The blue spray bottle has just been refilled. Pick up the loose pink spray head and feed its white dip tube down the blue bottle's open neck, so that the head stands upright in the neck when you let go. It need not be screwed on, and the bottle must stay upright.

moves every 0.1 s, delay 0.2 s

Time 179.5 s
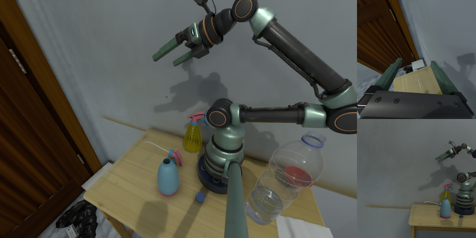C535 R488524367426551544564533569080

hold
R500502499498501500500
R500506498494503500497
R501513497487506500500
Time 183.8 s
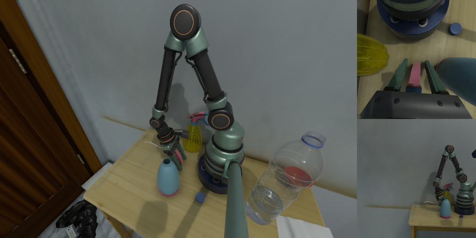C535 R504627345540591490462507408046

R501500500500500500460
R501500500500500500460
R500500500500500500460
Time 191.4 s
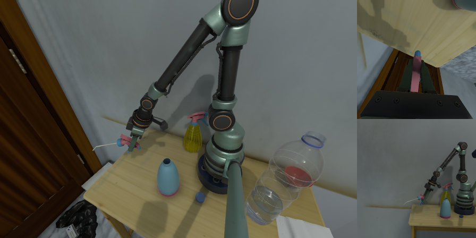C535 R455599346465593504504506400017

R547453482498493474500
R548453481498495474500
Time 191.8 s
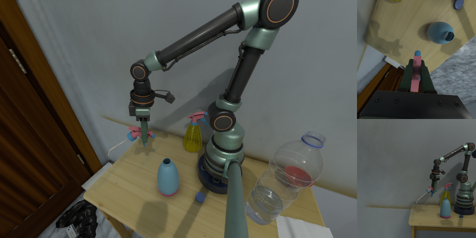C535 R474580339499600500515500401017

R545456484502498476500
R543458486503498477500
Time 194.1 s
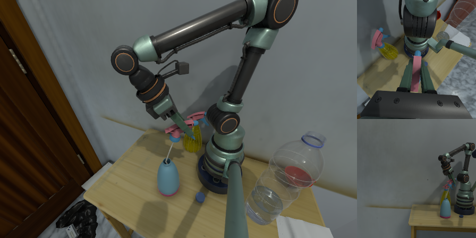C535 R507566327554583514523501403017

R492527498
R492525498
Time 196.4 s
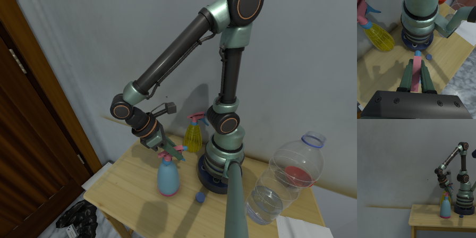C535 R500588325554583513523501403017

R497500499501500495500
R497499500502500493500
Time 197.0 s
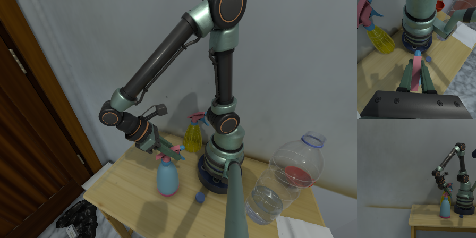C535 R499588325565574516523501403017

R500499500500500498500
hold
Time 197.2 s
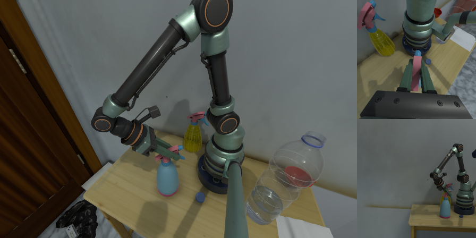C535 R498587325571568518523501403017

hold
hold
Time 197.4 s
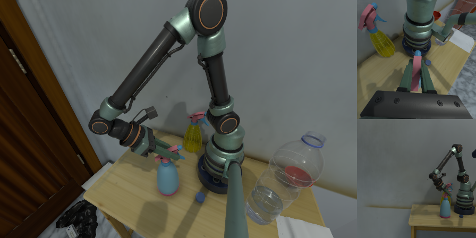C535 R498587325571568518524501403017

R500499500500500499533
hold
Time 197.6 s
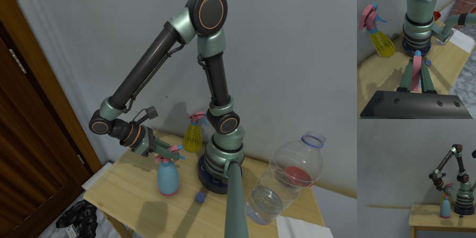C535 R498587325571568518524501403017

hold
hold
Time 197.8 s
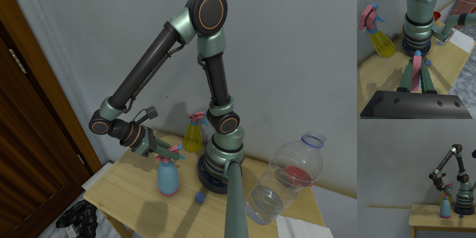C535 R498587325571568518524501403017

hold
hold
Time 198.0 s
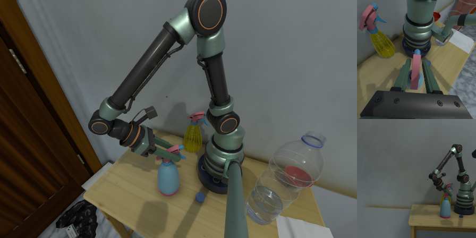C535 R499587325572567518524501403050

R499498500
R499495500
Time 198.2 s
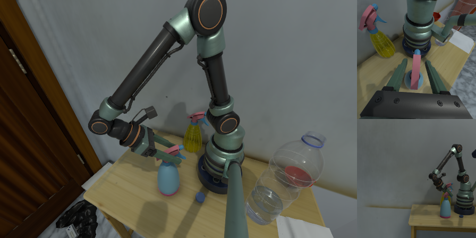C535 R498587325572567518524501403050

R498488499
R496480499
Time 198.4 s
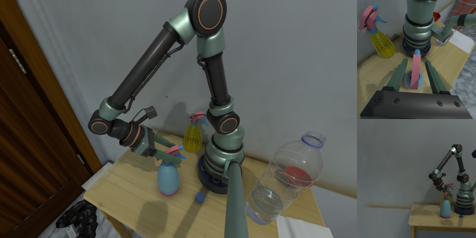C535 R498586325572567518524501403050

R493472498
R491467498
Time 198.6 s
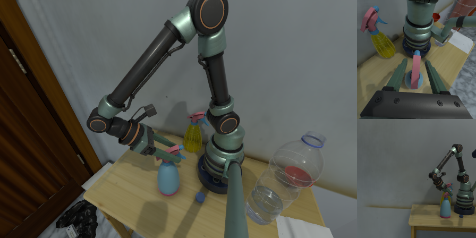C535 R498583325572568518524501403050

R488464497500500500510
R486462496
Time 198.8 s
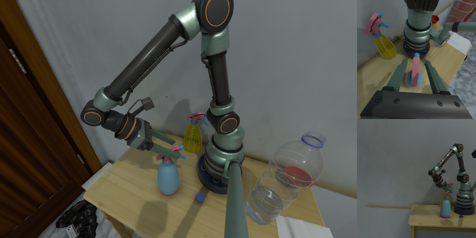C535 R496577324571568518524501403050

R487468496501500500514
R491477498
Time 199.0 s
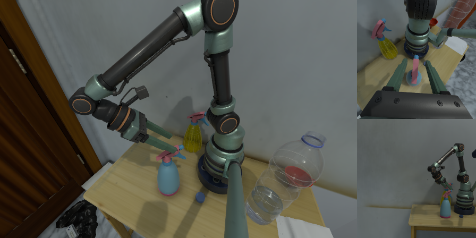C535 R493569324571568518524501403050

R495487499
R498495500500500499500
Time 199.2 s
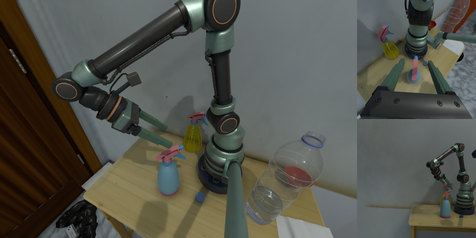C535 R491563323571568518523501403064

hold
R500500500
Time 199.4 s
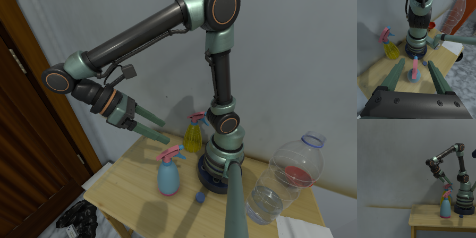C535 R490561323571568518523501403064

hold
hold
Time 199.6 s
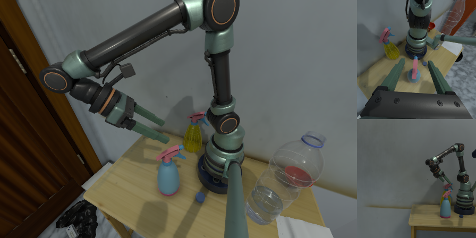C535 R490561323572567518523501403064

hold
hold
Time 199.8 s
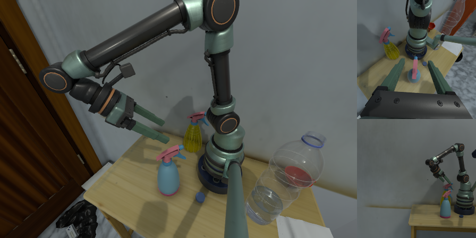C535 R490561323572567518523501403064

hold
hold
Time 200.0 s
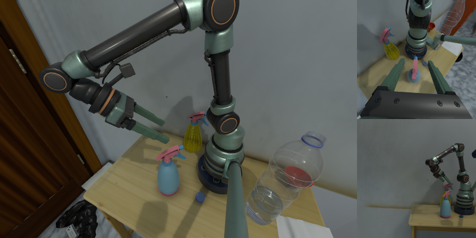C535 R490561323572567518523501403064

hold
hold
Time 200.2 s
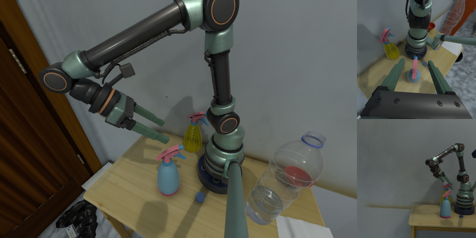C535 R490561323572567518523501403064

hold
hold
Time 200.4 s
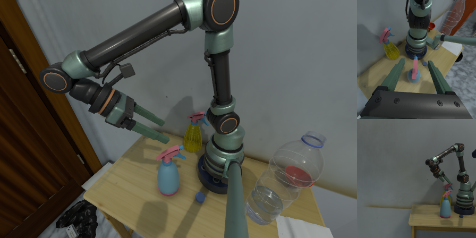C535 R490561323572567518523501403064

hold
hold
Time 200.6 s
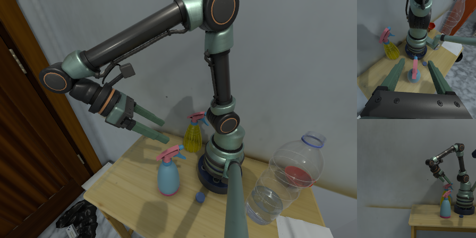C535 R490561323572567518523501403064

hold
hold
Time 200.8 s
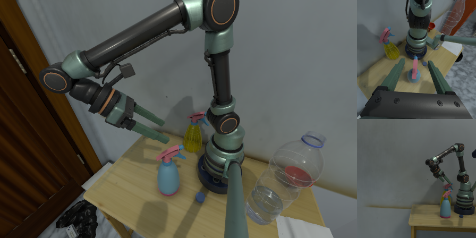C535 R490561323572567518523501403064

done
